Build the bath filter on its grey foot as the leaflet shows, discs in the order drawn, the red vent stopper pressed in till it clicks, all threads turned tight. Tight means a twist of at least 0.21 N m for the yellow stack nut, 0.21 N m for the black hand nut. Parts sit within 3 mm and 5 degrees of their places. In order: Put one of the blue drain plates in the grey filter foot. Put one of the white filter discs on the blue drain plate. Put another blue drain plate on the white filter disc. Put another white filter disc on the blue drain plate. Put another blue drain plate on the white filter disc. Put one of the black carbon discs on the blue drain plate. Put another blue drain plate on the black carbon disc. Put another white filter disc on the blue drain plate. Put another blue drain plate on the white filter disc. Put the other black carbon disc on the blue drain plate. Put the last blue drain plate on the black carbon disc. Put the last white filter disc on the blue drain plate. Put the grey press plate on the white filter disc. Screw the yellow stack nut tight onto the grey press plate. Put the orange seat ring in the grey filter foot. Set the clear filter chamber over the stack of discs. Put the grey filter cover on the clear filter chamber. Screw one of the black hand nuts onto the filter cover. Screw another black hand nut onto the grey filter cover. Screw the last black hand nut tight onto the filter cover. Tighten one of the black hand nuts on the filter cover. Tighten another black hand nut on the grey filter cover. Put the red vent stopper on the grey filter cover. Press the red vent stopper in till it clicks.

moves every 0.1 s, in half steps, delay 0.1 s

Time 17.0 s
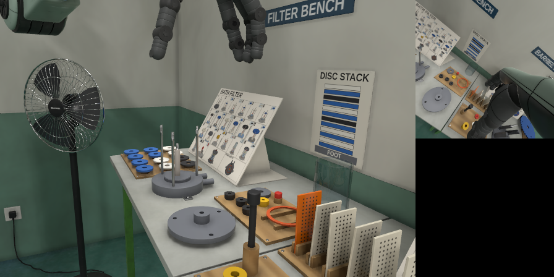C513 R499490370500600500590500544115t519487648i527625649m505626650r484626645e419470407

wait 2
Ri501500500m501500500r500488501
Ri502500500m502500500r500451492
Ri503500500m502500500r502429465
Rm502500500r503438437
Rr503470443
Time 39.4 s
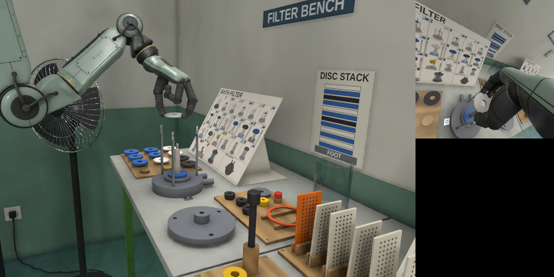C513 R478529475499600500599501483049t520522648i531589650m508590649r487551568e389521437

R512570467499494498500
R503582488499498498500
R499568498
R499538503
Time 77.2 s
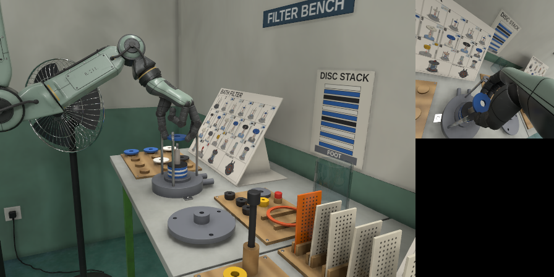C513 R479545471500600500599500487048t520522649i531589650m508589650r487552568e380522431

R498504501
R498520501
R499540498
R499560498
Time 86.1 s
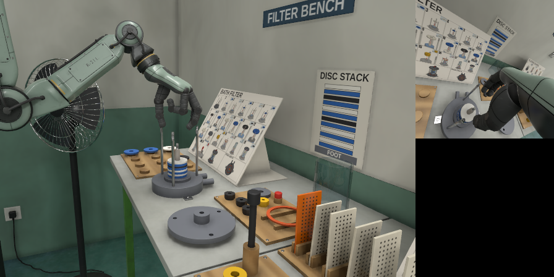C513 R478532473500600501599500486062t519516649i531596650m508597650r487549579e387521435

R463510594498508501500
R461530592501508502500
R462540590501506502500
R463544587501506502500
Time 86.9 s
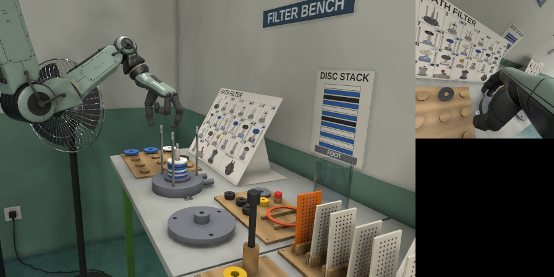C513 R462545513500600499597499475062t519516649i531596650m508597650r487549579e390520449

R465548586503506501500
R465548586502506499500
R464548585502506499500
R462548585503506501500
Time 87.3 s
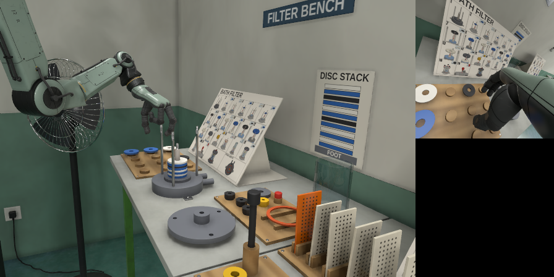C513 R454556532501600499596499471062t519516649i531596650m508597650r487549579e391516461

R462548585503506501500
R465544582501506502500
R471538571501504502500
R478528555502502499500
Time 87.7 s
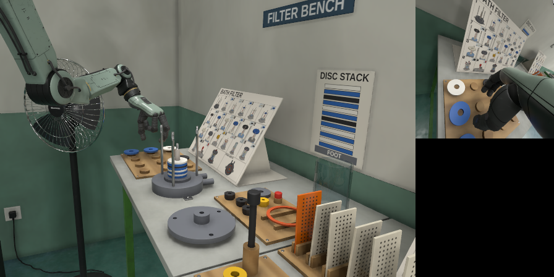C513 R447567551500600499594499466062t519516649i531596650m508597650r487549579e392510477

R488514529
R496502506503500501500
hold
R501500497
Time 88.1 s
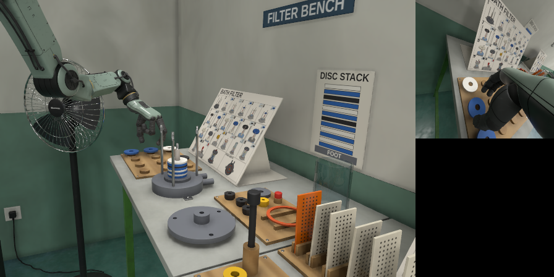C513 R444570556501600500594499465062t519516649i531596650m508597650r487549579e392508480

R500504500
R501518502
R500532500
R502536499
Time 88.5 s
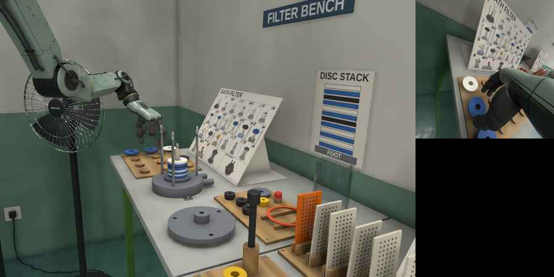C513 R444573557500600500594500466062t519516649i531596650m508597650r487549579e392508480

R502532499t500502500i500498500m500498500
R500518500t500506500i500495500m500495500
R498506501t500509500i500491500m500491500
R499502498t500505500i500495500m500495500
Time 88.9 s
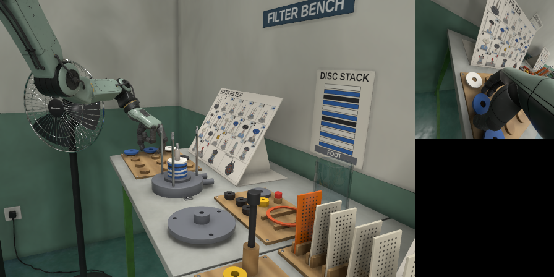C513 R445578557500600500594500465056t520519649i531593650m508594650r487549579e392507481

R499502498t500499500i500495500m500499500
Rt500503499i500499499m500499499
R500496500t501509499i500497500m500496499r500500498
R501470497t501514498i499496499m500494498r500500496
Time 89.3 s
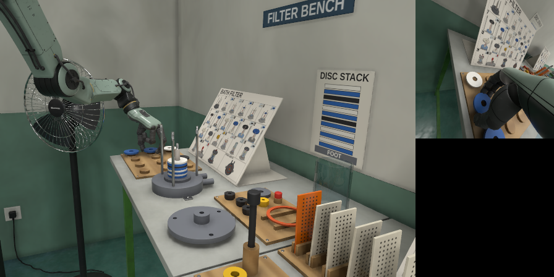C513 R444578556500600500594500465051t519520649i531590650m508591650r487549579e392508481

R503444492
R513434473t501513498i499493499m500492498r500500496
R521432452498498501500m500493499r500500497
R527436435499494503500r500500497
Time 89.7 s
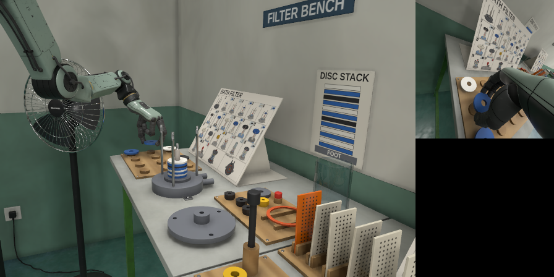C513 R446566552500600500594500466049t520522648i531590650m508591649r487549574e392511474

R532442426500494500500r500500497
R534448421500494500500
R535450418498494501500t500513498r500501497
R536454415498494501500
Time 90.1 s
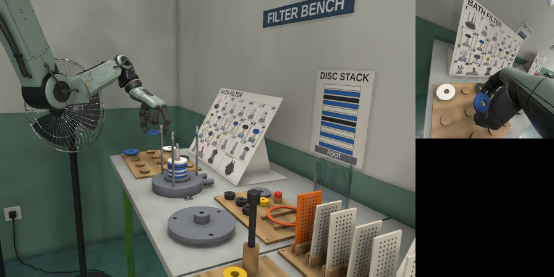C513 R453554536500600501596501471049t520522648i531589650m508590650r487549571e392516461

R536456415497494499500
R536456415497496499500r499501498
R536456415498496501500
R536458415500494500500
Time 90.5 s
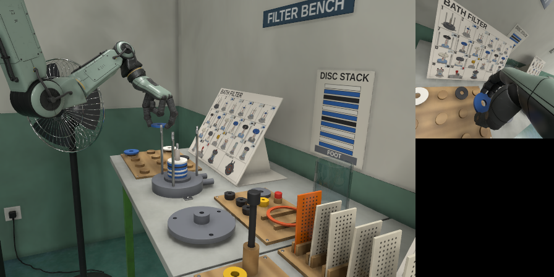C513 R461544517499600501597501475049t519522648i531589650m508591650r486550569e391519450

R536458415499494498500t501513498r500502499
R536458415497494499500
R536460415497494499500
R537462413499494498500
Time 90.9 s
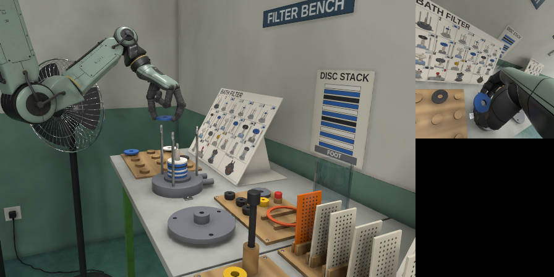C513 R468534498499600501598501480049t519522648i531589650m508591650r486552567e390521442

R539466412499494498500
R539478412498494501500
R537494413498494501500
R527532435
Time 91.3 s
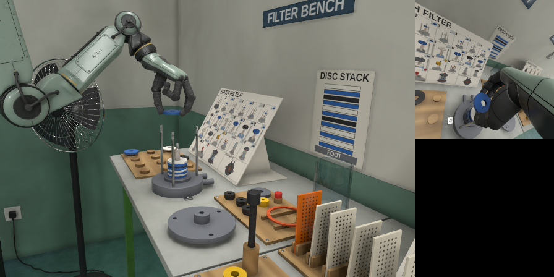C513 R477528478499600501599501485049t519522648i531589650m508591650r486552567e389521437

R515570463499498498500
R505578487
R499568498
R498542501
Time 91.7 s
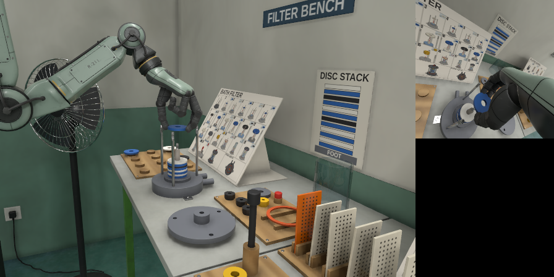C513 R479541471499600500599501487049t519522648i531589650m508591650r486552567e382522432

hold
R501502502
hold
hold
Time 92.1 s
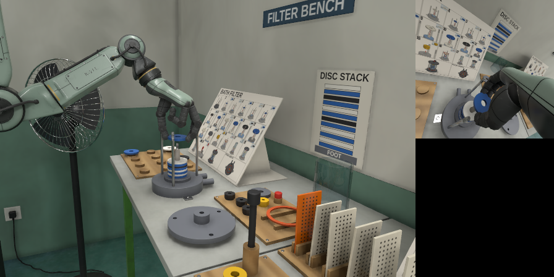C513 R479545471500600500599500486049t519522648i531589650m508591650r486552567e381522431

R497512503
R495530504
R496548502
R498560501t502511499i499495500m500494499
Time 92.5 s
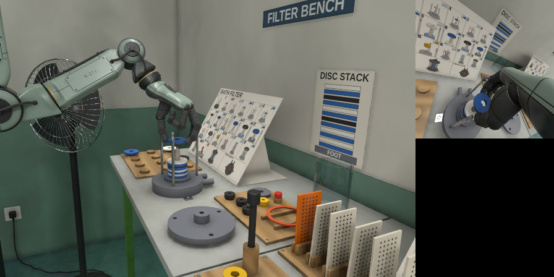C513 R479550471500600500599500486049t519522648i531589650m508591650r486552567e378522430

R500554500t501504500i500498500m500497500
R499538498t500499500i500500499m500501500
R499522498i500501500
Ri500501500
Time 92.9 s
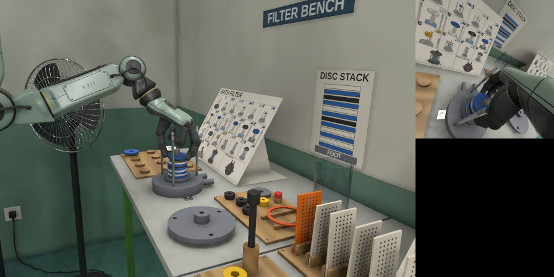C513 R479560471499600500599501486051t519520649i531590650m508591650r486552567e376522428

R500502500t500499500i500501500m500501500
Rt500498500i500502500m500502500
Rt500497500i500503500m500504500
Rm500503500r500500501
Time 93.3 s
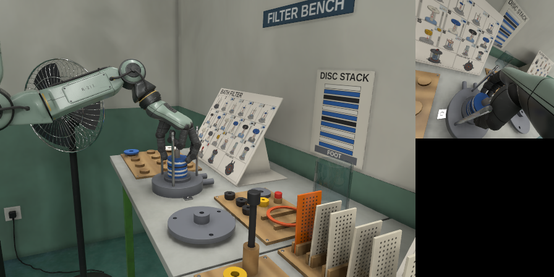C513 R479561471500600500599500486054t519519649i531592650m508593650r486552567e376522428

R500498500t500500499i500501500m500500499r500498505
R500476500t500498500i500503500m500502500r500499506
R500446500r500499506
R500420500m500502500r500499506
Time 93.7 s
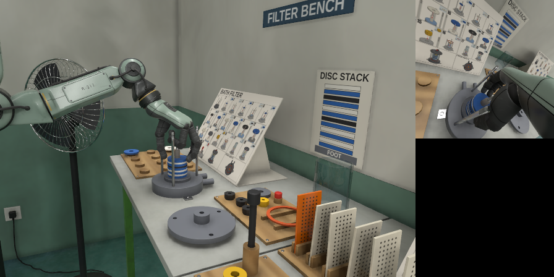C513 R479557471500600500599500486059t519517648i531595650m508596650r486551572e377522429

R500406500r500498505
R501400502r500498505
R500402506
R500434535
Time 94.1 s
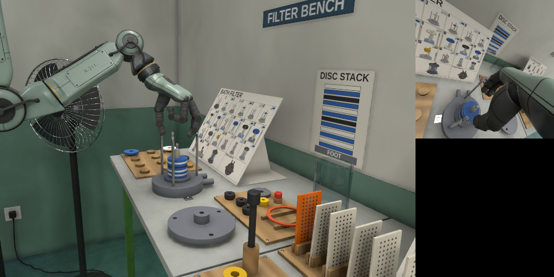C513 R479536471500600501599500486062t519515649i531596650m508597650r486549579e385522434

R496478569
R497520586498500501500
R498544588
R497556586
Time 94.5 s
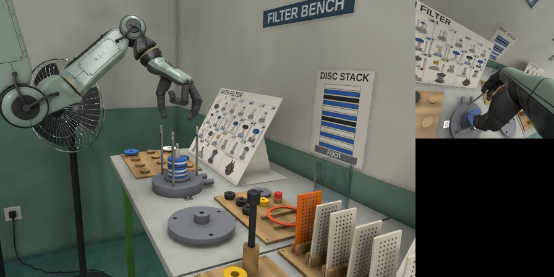C513 R478534486500600499599500486062t519515649i531596650m508597650r486548579e391521440

R496560582
R497564580
R497566580
R496566578
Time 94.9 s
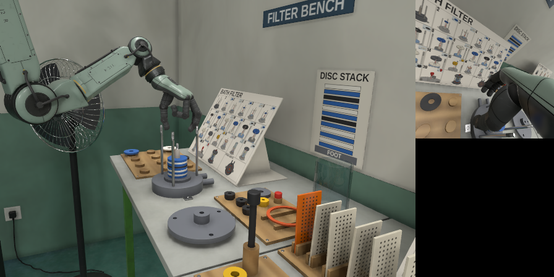C513 R478548504500600499599500486062t519515649i531596650m508597650r486548579e393520446

R497564580
R498566577502500499500
R498564577
R497554566
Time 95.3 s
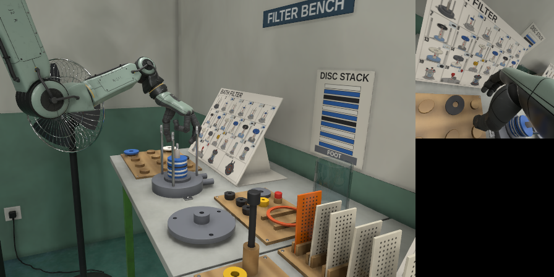C513 R477562522500600499599500486062t519515649i531596650m508597650r486548579e397517455

R498542553
R500526530
hold
hold
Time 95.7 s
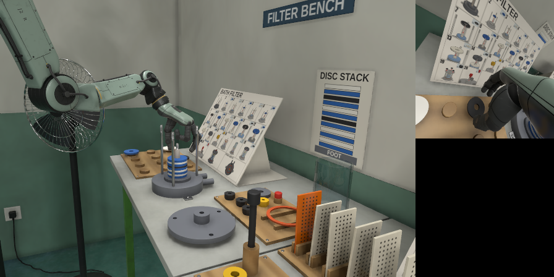C513 R477570532500600499599500486062t519515649i531596650m508597650r486548579e399515460

hold
R500500500
R500508500
R500524500
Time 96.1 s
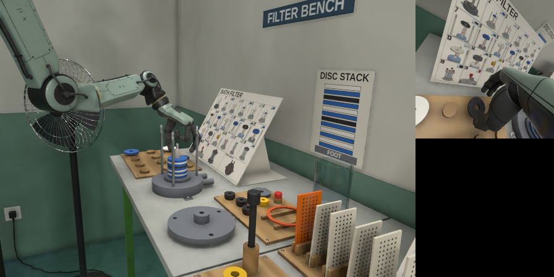C513 R477570532500600500599500486062t519515649i531596650m508597650r486548579e399516460

R501536497
R501536497
R500528500t500503500i500497500m500497500
R500514500t500507500i500494500m500494500
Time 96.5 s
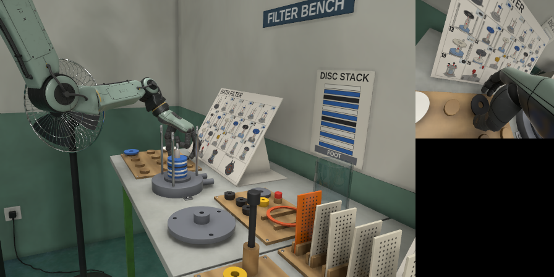C513 R477578531500600500599500486062t519515649i531596650m508597650r486548579e399515460

R500504500t500510500i500490500m500491500
R500502500t500504500i500495500m500495500
Rt500499500i500499500m500500501
Rt501504499i499499499m500499499
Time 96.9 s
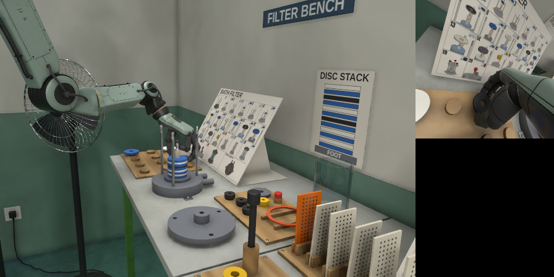C513 R477579531500600500599500486051t519520649i531590650m508591650r486548579e399515460

R499488498t501509499i499496499m500497499r500500497
R500460494t501514498i499494499m500494498r500500496
R501434482
R501426456i499493499m500494498r500500497
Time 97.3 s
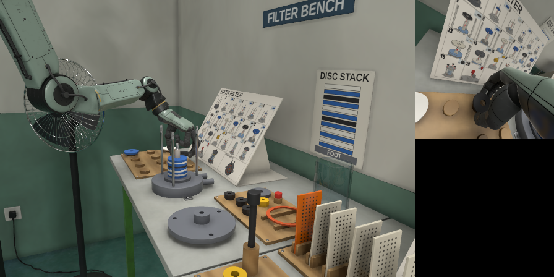C513 R477571530500600500599500486048t519523648i531590650m508590650r486549576e398516458

R504424431i499492499m500494499r500500497
R503428420r500500497
R504432418r500501497
R506436415r500501497
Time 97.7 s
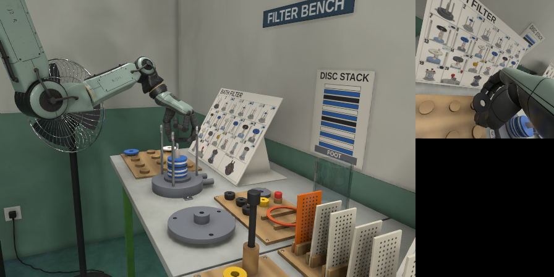C513 R478554513500600501599500486048t519522648i531589650m508590650r486549572e394519448

R505438413
R503438414i500493499r500501497
R505438413
R506440411
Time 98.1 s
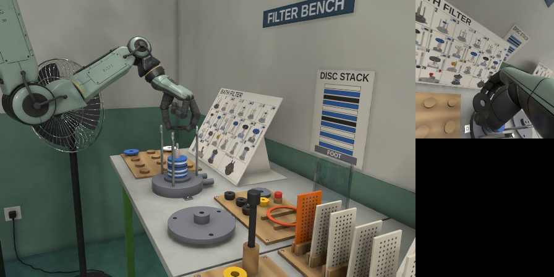C513 R478540494500600501599500486048t519522648i531589650m508590650r486550569e391521441

R505444409498500501500r500502498
R504448407
R504474416
R503528445
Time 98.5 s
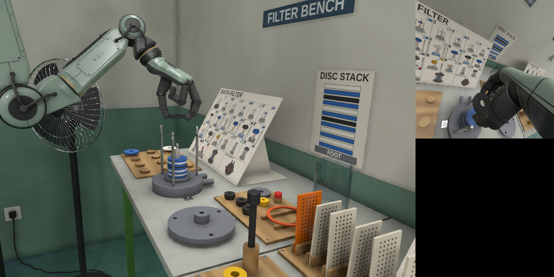C513 R479530475500600501599500487048t519522648i531589650m508590650r486552567e388521436

R503568471
R502576488
R499558498
R498530501
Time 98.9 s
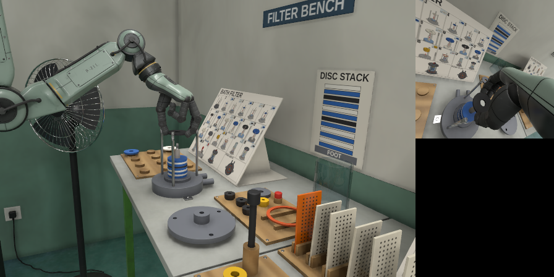C513 R479544471500600500599500486048t519522648i531589650m508590650r486552567e381522431

hold
hold
R500514500
R499530498
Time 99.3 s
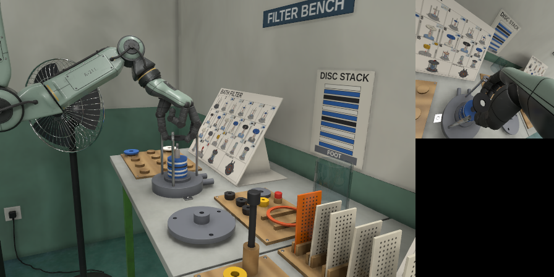C513 R479547471500600500599500486048t519522648i531589650m508590650r486552567e380522431

R499546498
R499552498t501509499i499495499m500496499
R500544500t500503500i500498500m500499500
R500530500t500499500i500501500m500501500
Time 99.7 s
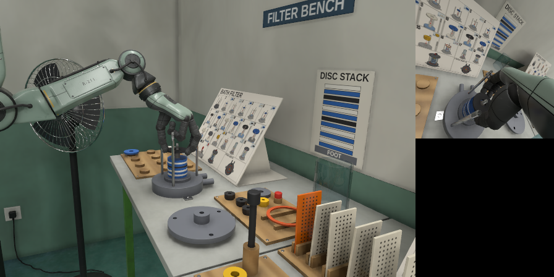C513 R479557471500600500599500486048t519522649i531589650m508590650r486552567e377522429

R498516501
R500508500t500499500i500501500m500501500
R500502500i500501500m500501500
Rt500497500i500503500m500503500
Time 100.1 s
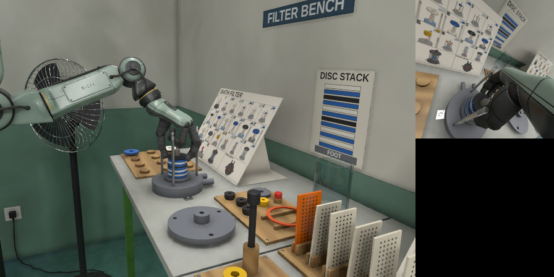C513 R479559471500600500599500486052t519520649i531591650m508591650r486552567e376522428

Ri500503500m500503500
Ri500503500r500499501
R500494500r500498506
R500470500t500498500i499503500m500503500r500497508
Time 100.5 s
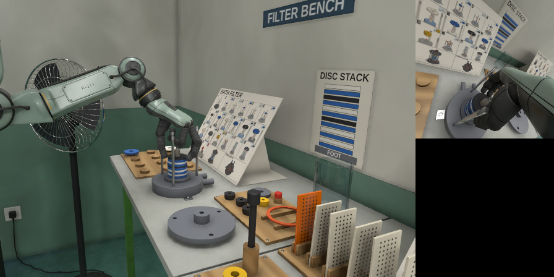C513 R479559471500600500599500486057t519518649i532594650m508594650r486551569e376522429

R500440500r500498509
R500416500m500502500r500499506
R499402503r500499504
R494402511500498500500r500499503
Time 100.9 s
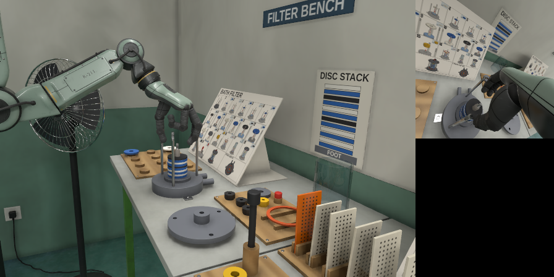C513 R479542471501600500599499486061t519516649i531596650m508597650r486549578e381522431

R486412523500494500500r500500502
R466452549499490503500
R450494573499484503500
R444520582500482500500
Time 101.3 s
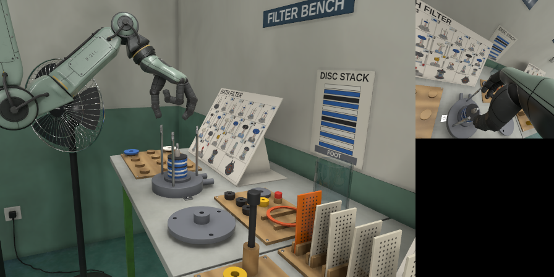C513 R472531481501600500600499494061t519516649i531596650m508597650r486549580e385522435

R441534581501482502500
R445542580501482502500
R446548579501484502500
R446550577503484501500
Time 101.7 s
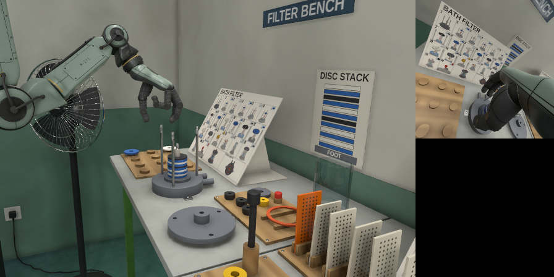C513 R460539499501600499600499507061t519516649i531596650m508597650r486549580e382522434

R446548577503482501500
R446548577503482501500
R446550577503484501500
R446550579501484502500
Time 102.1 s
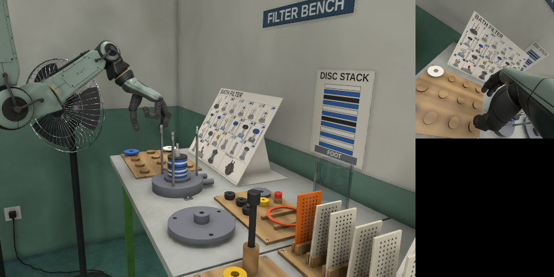C513 R448550516501600500598499519061t519516649i531596650m508597650r486549580e381522434

R446550579501482502500
R446550577503482501500
R446550577503484501500
R446548577503484501500
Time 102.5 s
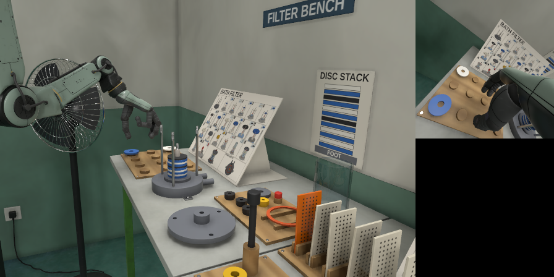C513 R437560533501600500595500531061t519516649i531596650m508597650r486549580e382521440

R447546574503484501500
R455540564503486501500
R466530549503488501500
R480516526
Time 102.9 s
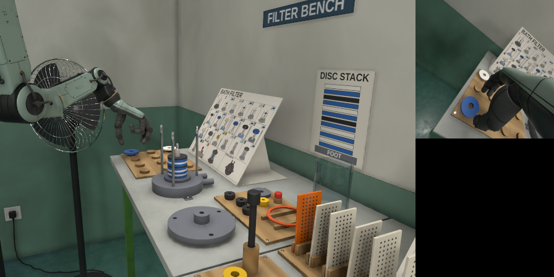C513 R427569547500600500591500541061t519516649i531596650m508597650r486549580e383520447

R494506507
hold
R500500500500500500500
hold
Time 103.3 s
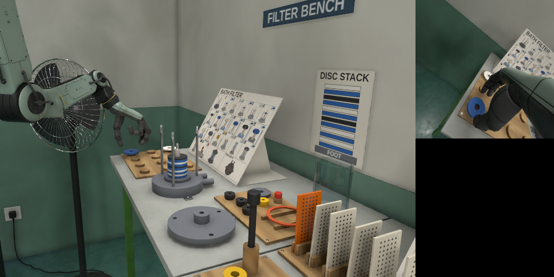C513 R427570548500600501591499542061t519516649i531596650m508597650r486549580e383520447

R500504500
R500518500
R498534501498500501500
R498538501
